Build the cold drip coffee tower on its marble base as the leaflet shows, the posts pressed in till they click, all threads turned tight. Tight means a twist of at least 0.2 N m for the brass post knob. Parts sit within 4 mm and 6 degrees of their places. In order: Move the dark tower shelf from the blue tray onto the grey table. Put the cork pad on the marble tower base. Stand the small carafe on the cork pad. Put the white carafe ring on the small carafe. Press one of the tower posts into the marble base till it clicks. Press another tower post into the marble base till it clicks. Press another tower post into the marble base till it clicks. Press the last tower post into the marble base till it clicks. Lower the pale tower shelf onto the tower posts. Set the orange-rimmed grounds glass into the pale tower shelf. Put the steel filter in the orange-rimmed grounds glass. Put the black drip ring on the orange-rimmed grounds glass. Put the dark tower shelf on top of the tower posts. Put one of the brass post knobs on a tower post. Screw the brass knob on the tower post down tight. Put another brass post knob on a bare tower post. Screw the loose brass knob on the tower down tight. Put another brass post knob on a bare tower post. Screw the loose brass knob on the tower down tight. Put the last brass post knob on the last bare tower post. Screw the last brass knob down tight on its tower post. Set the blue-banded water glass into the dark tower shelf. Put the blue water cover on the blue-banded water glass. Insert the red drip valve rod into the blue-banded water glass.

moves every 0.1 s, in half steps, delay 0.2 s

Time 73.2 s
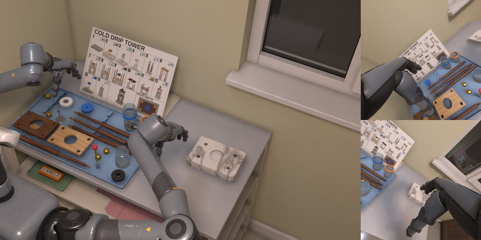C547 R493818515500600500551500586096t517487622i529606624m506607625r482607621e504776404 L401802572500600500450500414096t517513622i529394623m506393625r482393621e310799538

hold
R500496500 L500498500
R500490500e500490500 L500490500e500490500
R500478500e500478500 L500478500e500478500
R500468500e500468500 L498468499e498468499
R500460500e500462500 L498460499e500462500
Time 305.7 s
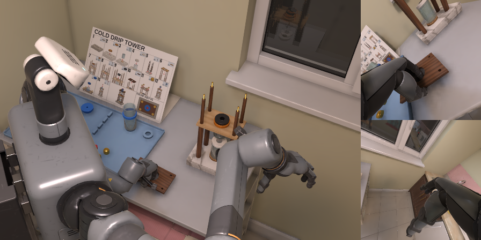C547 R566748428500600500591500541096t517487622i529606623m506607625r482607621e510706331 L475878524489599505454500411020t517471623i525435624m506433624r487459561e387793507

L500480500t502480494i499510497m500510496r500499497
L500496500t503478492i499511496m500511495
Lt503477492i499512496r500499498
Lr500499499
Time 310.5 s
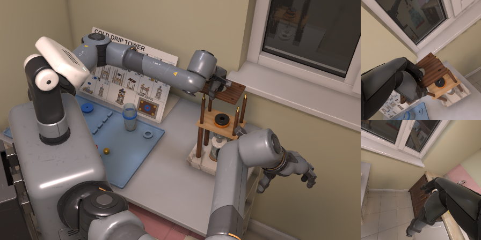C547 R566748428500600500591500541096t517487622i529606623m506607625r482607621e510706331 L536785546497600501456499410019t517471623i525435624m506434624r486457557e439747549

L509510504
L502504501
hold
hold
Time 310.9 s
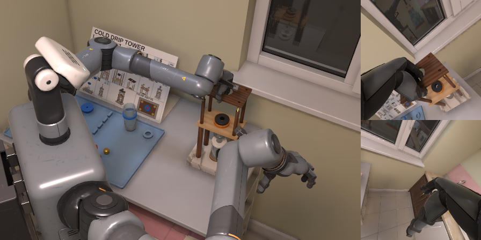C547 R566748428500600500591500541096t517487622i529606623m506607625r482607621e510706331 L539789547498600501456500410019t517471623i525435624m506434624r486457557e441748548

L500510500502500494500
L500518500503500493500
L500514500502500494500
hold
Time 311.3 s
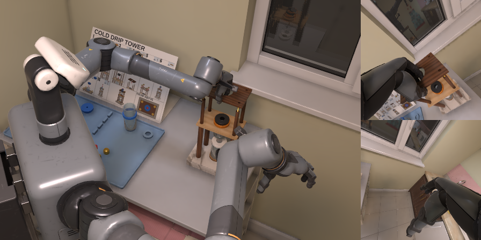C547 R566748428500600500591500541096t517487622i529606623m506607625r482607621e510707331 L539791547501600502456503410019t517471623i525435624m506434624r486457557e440749548

hold
hold
L498502499
L498506499
L497510501
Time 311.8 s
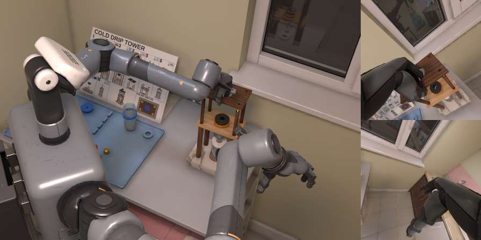C547 R566748428500600500591500541096t517487622i529606623m506607625r482607621e510706331 L539792547502600503456503410019t517471623i525435624m506434624r486457557e439750548

L499510502
L500510500
L501510498
L499510497
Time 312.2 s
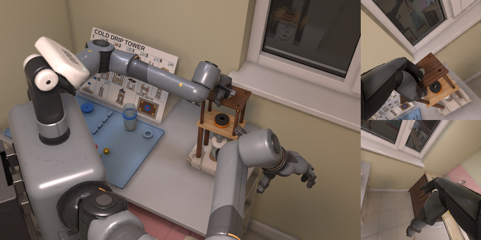C547 R566748428500600500591500541096t517487622i529606623m506607625r482607621e510706331 L539794547502600503456503410019t517471623i525435624m506434624r486457557e439751548

L498510499
L498510499
L500512500
L500510500
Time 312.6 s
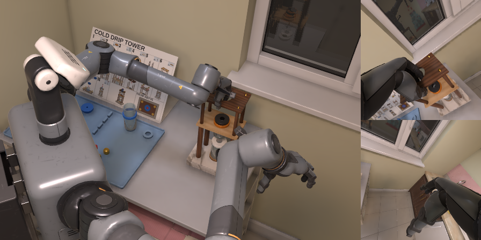C547 R566748428500600500591500541096t517487622i529606623m506607625r482607621e510706331 L539796547502600503456503410019t517471623i525435624m506434624r486457557e439752548

L500506500
hold
L500500500
Lt502478492m500512495
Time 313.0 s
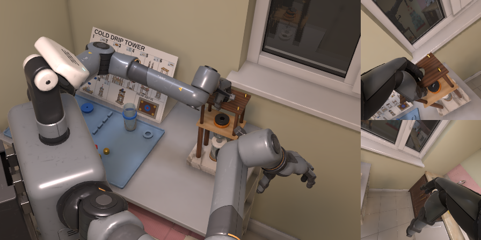C547 R566748428500600500591500541096t517487622i529606623m506607625r482607621e510706331 L539797547502600503456503410019t517471623i525435624m506434624r486457557e439752548

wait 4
Lt502479493
Lt501490497i500505498m500506498
Lt500501500i500499500m500500501
Lm500499500
Lt500501500i500498500m500498500
Lt500501500i500498500m500498499
Lt500503500i500497500m500497500
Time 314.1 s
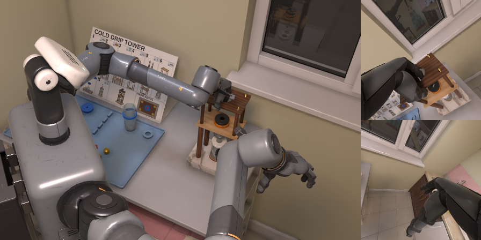C547 R566748428500600500591500541096t517487622i529606623m506607625r482607621e510706331 L539797547502600503456503410024t516473623i525432624m506431624r486457557e439752548

Lt500509500i501492500m500492500r500501504
Li501493500m500493500r500501505
Lt500506500m500496500r500501505
Lr500501505
L500490500r500501505
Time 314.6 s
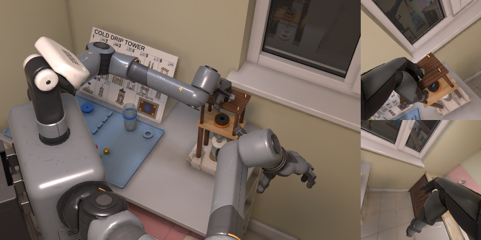C547 R566748428500600500591500541096t517487622i529606623m506607625r482607621e510706331 L539797547502600503456503410039t516481623i526426624m506425624r487458561e439752548

L500476500
L499466502
L497466501r500500501
L498476499
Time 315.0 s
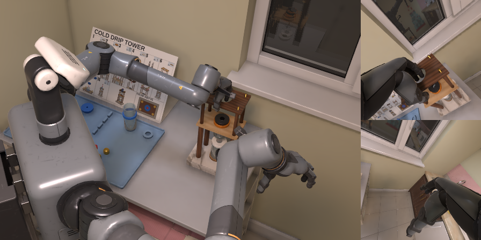C547 R566748428500600500591500541096t517487622i529606623m506607625r482607621e510706331 L539794547502600503456503410040t516482623i526425624m506425624r487460566e439751548

hold
hold
L500498500
L491494501t501496500i500504500m500504500
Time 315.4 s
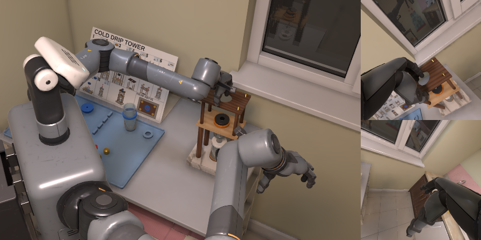C547 R566748428500600500591500541096t517487622i529606623m506607625r482607621e510707331 L539790547502600503456503410040t516482623i526425624m506425624r487460566e439750548

L480488502500496500500
L461478506500490500500t500496500i500504500m500504500
L443468511499486502500t500497500i500504500m500504500
L427462514499484502500t500497500e449476518
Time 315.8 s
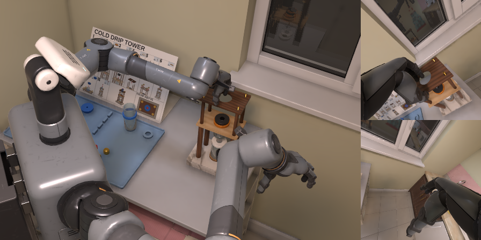C547 R566748428500600500591500541096t517487622i529606623m506607625r482607621e510706331 L534787548502600503459503409033t517479623i526428624m506428624r487460567e436749550

L417460514500480500500t500501500i500499500m500499500e440470519
L414472515500478500500t501494500i500502500m500502500r500500499e438476514
L417492514499478502500t500500501i500501500m500501500r500500501e438482509
L423522514497478501500t500496500r500501500e439482506
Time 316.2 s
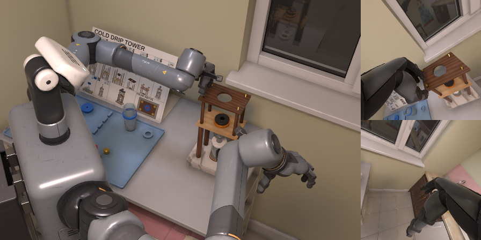C547 R566748428500600500591500541096t517487622i529606623m506607625r482607621e510706331 L517780551502600503473503404030t517477623i526430624m506430624r487460566e423744553

L428548512499478502500t501487497i499507499m500507498r500500498
L430566512499476502500t499500500i500500501m500500501r500500499
L433574511499476502500t500503501m500499501r500500501
L433580510499478502500
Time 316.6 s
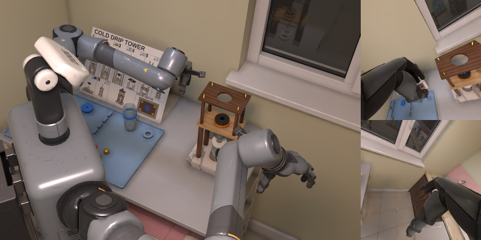C547 R566748428500600500591500541096t517487622i529606623m506607625r482607621e510706331 L503786553502600503487503401017t517469622i525435624m506435623r487460565e410741554

L435580510499478502500r500500501
L433580511497478501500t500501500
L433580511498478499500e464500492
L433580511500478500500e469502492
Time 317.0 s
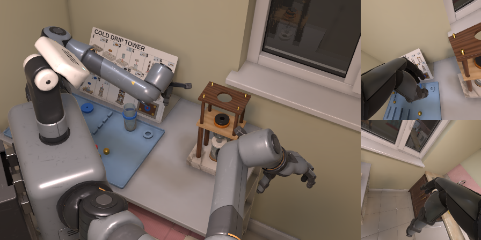C547 R566748428500600500591500541096t517487622i529606623m506607625r482607621e510706331 L488804555500600502504502400026t517475624i525432625m506432625r487460567e401743552

L435580510500478500500e471510491
L435580510499478502500e473512491
L433578510499478502500
L433580510500478500500
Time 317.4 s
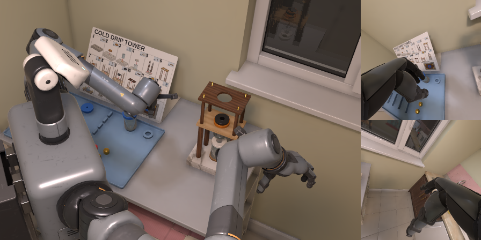C547 R566748428500600500591500541096t517487622i529606623m506607625r482607621e510706331 L472824558500600501523501403026t517475624i525432625m506432625r487460567e394744550

L435580510500478500500
L435580510500478500500
L438580509500480500500
L436582508500480500500
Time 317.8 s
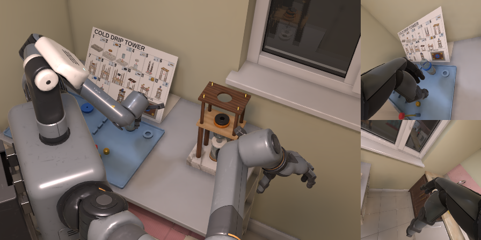C547 R566748428500600500591500541096t517487622i529606623m506607625r482607621e510706331 L459839560500600501537501407026t517475624i525432625m506432625r487460567e389749547

L438582509500478500500e489528485
L438582509500478500500
L440580510500478500500
L445570508500480500500
